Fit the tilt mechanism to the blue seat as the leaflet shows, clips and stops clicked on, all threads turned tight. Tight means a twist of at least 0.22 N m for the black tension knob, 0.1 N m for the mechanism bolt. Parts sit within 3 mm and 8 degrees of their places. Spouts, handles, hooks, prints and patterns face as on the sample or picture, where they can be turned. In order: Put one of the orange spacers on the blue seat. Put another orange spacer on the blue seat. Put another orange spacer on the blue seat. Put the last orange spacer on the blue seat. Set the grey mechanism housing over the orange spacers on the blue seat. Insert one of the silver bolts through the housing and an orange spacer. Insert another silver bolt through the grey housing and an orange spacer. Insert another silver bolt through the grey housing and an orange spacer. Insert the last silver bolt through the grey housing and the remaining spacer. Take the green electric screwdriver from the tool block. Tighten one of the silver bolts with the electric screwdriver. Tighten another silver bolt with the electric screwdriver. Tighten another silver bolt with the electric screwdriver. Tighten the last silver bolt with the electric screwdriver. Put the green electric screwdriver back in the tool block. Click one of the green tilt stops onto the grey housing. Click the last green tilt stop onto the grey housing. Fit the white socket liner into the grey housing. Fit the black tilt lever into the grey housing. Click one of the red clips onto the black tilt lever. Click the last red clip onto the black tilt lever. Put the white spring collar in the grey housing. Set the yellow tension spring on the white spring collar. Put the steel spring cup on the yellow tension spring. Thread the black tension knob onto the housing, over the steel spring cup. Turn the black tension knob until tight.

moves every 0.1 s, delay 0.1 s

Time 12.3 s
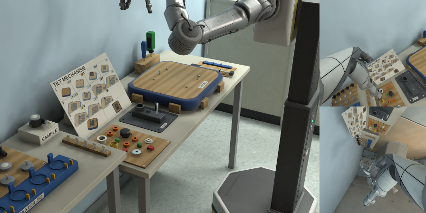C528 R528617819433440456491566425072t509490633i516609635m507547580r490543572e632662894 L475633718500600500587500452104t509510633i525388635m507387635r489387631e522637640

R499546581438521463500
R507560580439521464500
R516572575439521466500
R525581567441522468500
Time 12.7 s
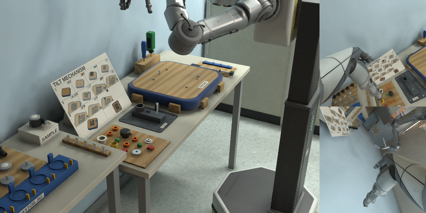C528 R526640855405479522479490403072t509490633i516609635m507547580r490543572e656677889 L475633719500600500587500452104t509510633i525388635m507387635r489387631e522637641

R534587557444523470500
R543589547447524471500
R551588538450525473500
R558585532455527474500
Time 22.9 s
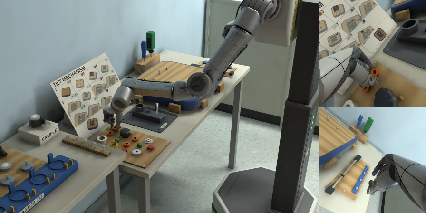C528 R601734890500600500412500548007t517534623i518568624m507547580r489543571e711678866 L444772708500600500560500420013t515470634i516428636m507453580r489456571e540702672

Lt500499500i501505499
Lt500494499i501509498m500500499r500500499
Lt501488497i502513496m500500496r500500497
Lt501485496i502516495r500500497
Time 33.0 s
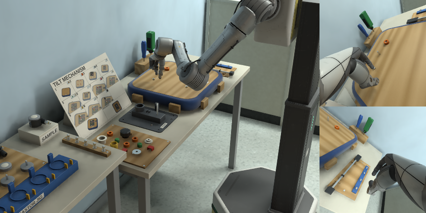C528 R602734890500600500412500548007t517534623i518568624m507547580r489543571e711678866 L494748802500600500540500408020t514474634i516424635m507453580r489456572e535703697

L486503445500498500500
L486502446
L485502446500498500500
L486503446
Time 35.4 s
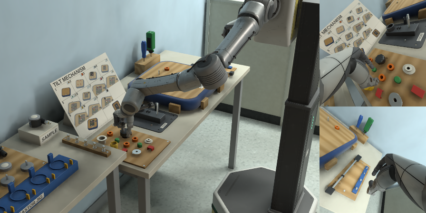C528 R601734890500600500412500548007t517534623i518568624m507547580r489543571e711678866 L460758673500600500552500415020t514474634i516424635m507453580r489456572e544667629

L501508500
L501504501
hold
hold
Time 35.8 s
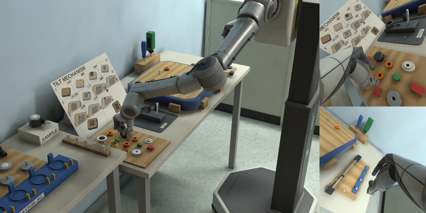C528 R601734890500600500412500548007t517534623i518568624m507547580r489543571e711678866 L460762673500600500552500415020t514474634i516424635m507453580r489456572e544669631

hold
hold
hold
L501498501
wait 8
L501504501t500499500i500499500
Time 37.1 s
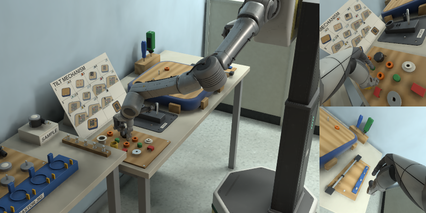C528 R601734890500600500412500548007t517534623i518568624m507547580r489543571e711678866 L459762673500600500552500415020t514474634i516424635m507453580r489456572e544669631

L502511501t501495499i501504499r500500499
L502517501t500499500i500501500r500500499
L502520501t500497500i500502500
L502517501t500493499i500506499m500500498r500500498
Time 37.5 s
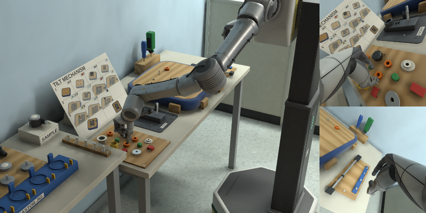C528 R601734890500600500412500548007t517534623i518568624m507547580r489543571e711678866 L460766674500600500552500415016t515471634i517426635m507453580r489456571e544673633

L501511500t501487497i502512497m500500496r500500497
L501504499t500504501i500498501m500500501r500500501
Lt499507501i499495501
Lt499507501i499495501
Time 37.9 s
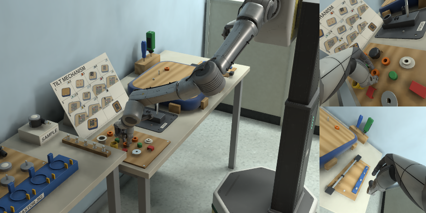C528 R601734890500600500412500548007t517534623i518568624m507547580r489543571e711678866 L460771674500600500552500415011t516468633i517429634m507453578r489457569e544676636

Li499499500
Lt501497500i500501500
Lt501494500i500505500
Lt501494500
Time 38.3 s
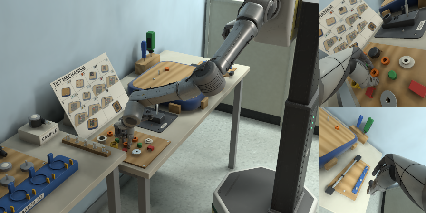C528 R601734890500600500412500548007t517534623i518568624m507547580r489543571e711678866 L460772674500600500552500415019t515474634i516425635m507453580r489456571e544677636

Lt501495500i500505500
Lt501496500i500505500
Lt500497499i500504499
Lt500492497i501509497m500500497r500500498
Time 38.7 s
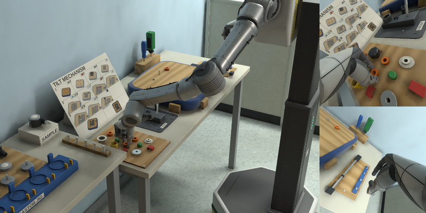C528 R601734890500600500412500548007t517534623i518568624m507547580r489543571e711678866 L460772674500600500552500415011t515468635i516429636m507453580r489456571e544677636

Lt501486496i502513496r500500497
Lt501486496m500500496r500500497
L501496500t501486496i502513496m500500497r500500497
L501492500t501486496m500500497r500500497
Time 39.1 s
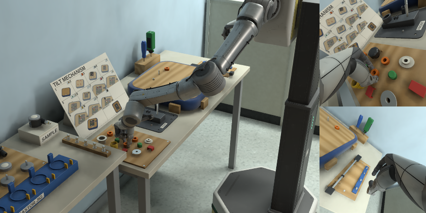C528 R601734890500600500412500548007t517534623i518568624m507547580r489543571e711678866 L460772674500600500552500415010t516468634i516430635m507453576r489456568e544677636

L501488500t501486496m500500497r500500497
L501485500t501486496m500500497r500499497
L503476503t501486496m500500497r500499497e499482489
L505467507t501486496m500500497r500499497e500474484
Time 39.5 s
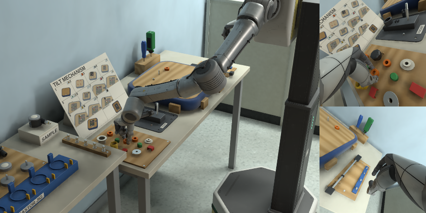C528 R601734890500600500412500548007t517534623i518568624m507547580r489543571e711678866 L460767674500600500552500415010t516467634i516431635m507453573r489456564e544674634

L510461515t501486496m500500497
L517459525t501486496m500500497r500499498
L523465535501501500500t501486496m500499498
L527474541t501486496r500498499
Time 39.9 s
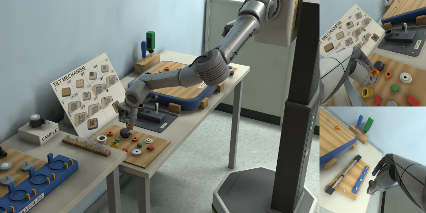C528 R601734890500600500412500548007t517534623i518568624m507547580r489543571e711678866 L465750682500600499552500415010t516467634i516431635m507452569r489455561e545661626

L528483545501501499500t501486496
L529489547t501486496
L530496547500501500500t501486496
L530499547t501486496
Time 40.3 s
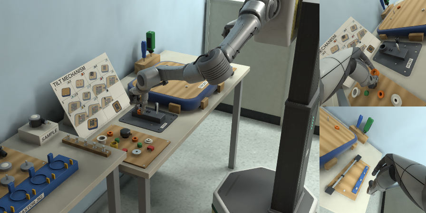C528 R601734890500600500412500548007t517534623i518568624m507547580r489543571e711678866 L477744702500600500551500414010t516467634i516431635m507452568r489453560e547660624

L530500547501501500500t500486496
L530500547501501500500t500486496
L530500547501501500500t500486496
L530500547501501500500t500486496
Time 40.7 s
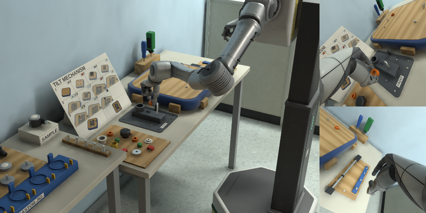C528 R601734890500600500412500548007t517534623i518568624m507547580r489543571e711678866 L489744722500600500550500413010t516467634i516431635m507452568r489453560e550673629

L530501547t500486496
L530501547500501500500t500486496
L530500547500502500500t500486496
L529500547t500486496
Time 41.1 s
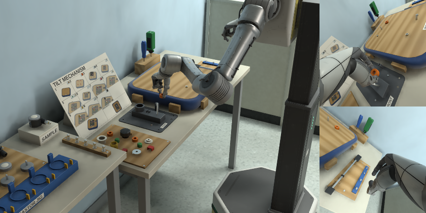C528 R601734890500600500412500548007t517534623i518568624m507547580r489543571e711678866 L501745742500600500549500413010t516467634i516431635m507452568r489453560e552688640

L530501547t500486496
L530501546500501500500t500486496
L530500547t500486496
L529500547501501500500t500486496
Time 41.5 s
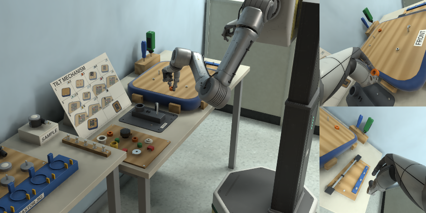C528 R601734890500600500412500548007t517534623i518568624m507547580r489543571e711678866 L514745763500600500547500412010t516467634i516431635m507452568r489453560e552701655

L530501546501501500500t500486496
L530501546500501500500t500486496
L529500546500501500500t500486496
L529500546t500486496
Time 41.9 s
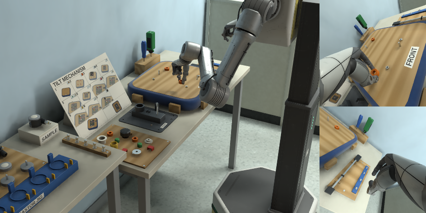C528 R601734890500600500412500548007t517534623i518568624m507547580r489543571e711678866 L526746784500600500546500411010t516467634i516431635m507452568r489453560e555711674

L530500546501501500500t500486496
L530501546500501500500t500486496
L530500546500501500500t500486496
L529500545t500486496
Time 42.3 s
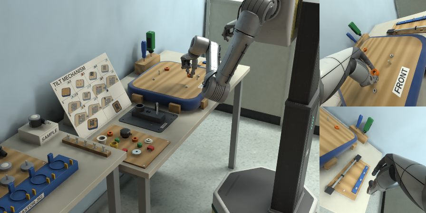C528 R602734890500600500412500548007t517534623i518568624m507547580r489543571e711678866 L538746804500600499545499411010t516467634i516431635m507452568r489453560e558717695

L526500540t500486496e498497538
L522500533t500486496e492494530
L515500522t500486496
L509499513t500486496
